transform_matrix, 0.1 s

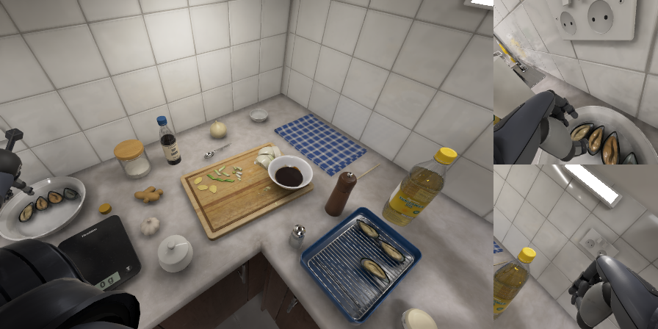R 585 -328 317, 40 -8 -91, 89 -20 40, 0, tips 21 44 80, 17 48 125, 6 44 74, -10 40 66, -22 39 60. L 215 819 100, 22 19 -96, 54 -84 -4, 25, tips 15 -19 125, 15 -74 126, 6 -43 74, -10 -40 66, -21 -39 60. Base. Head 25 46. Camera 123 35 650, 63 29 -72, 42 -91 0
right matrix: 0.212 0.894 0.396 0.585 0.977 -0.196 -0.081 -0.328 0.005 0.404 -0.915 0.317; gripper: 0.000; thumb: 0.021 0.044 0.080; index: 0.017 0.048 0.125; middle: 0.006 0.044 0.074; ring: -0.010 0.040 0.066; little: -0.022 0.039 0.060
left matrix: 0.814 0.535 0.225 0.215 0.502 -0.844 0.190 0.819 0.291 -0.042 -0.956 0.100; gripper: 0.025; thumb: 0.015 -0.019 0.125; index: 0.015 -0.074 0.126; middle: 0.006 -0.043 0.074; ring: -0.010 -0.040 0.066; little: -0.021 -0.039 0.060
base: 0.000 0.000 0.000
head: 0.438 0.802

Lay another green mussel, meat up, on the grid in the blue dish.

right matrix: 0.212 0.894 0.395 0.586 0.977 -0.196 -0.081 -0.328 0.005 0.404 -0.915 0.317; middle: 0.006 0.044 0.075; ring: -0.009 0.040 0.066
left matrix: 0.812 0.531 0.242 0.193 0.493 -0.846 0.203 0.828 0.312 -0.046 -0.949 0.093; index: 0.015 -0.075 0.126; middle: 0.006 -0.044 0.073
head: 0.436 0.802
